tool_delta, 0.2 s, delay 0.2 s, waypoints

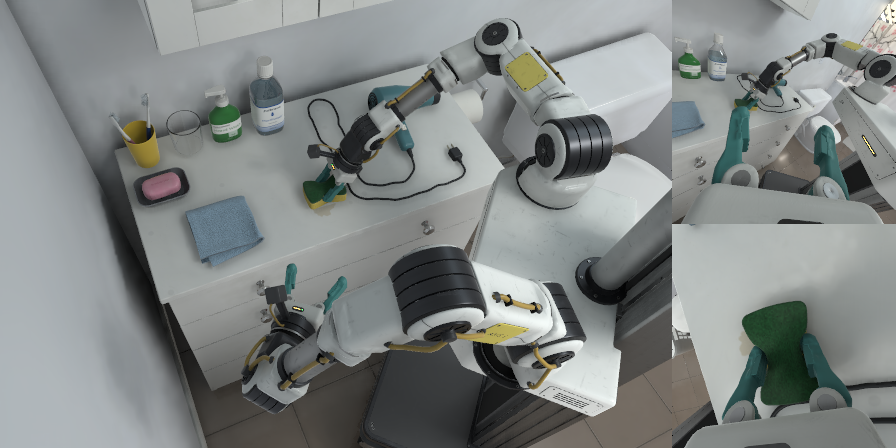R 42 1077 764, -45 88 -16, -35 0 94, 36. L 18 817 398, 33 13 94, 94 -13 -31, 72. Camera 1103, 5 85 52, 100 -6 0

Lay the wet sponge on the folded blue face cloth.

R545498517500500500498 L500499500
